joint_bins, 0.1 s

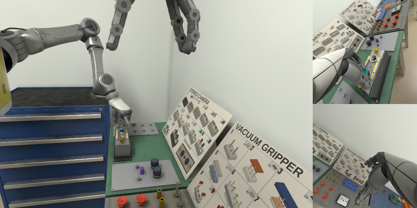R joints 81 84 -39 99 -93 92 -146, 569 -336 499, 0 0 -100, 100 0 0, 104, tips 9 -10 133, 25 112 135, 7 113 135, -11 113 131. L joints 94 67 -136 124 -6 -23 106, 524 189 87, 0 0 -100, -77 64 0, 7, tips 17 -34 122, 19 -67 124, 7 -48 68, -11 -46 60. Torso joints 793. Base. Camera 516 -672 509, 19 93 -32, 98 -19 4

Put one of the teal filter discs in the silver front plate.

128 128 128 128 128 128 128 255 128 128 128 128 128 128 128 128 128 128 128 128 127 129 130 128 130 127 125 0 128 128 128 128 128 128 128 128 128 128 128 128 128 128 128 128
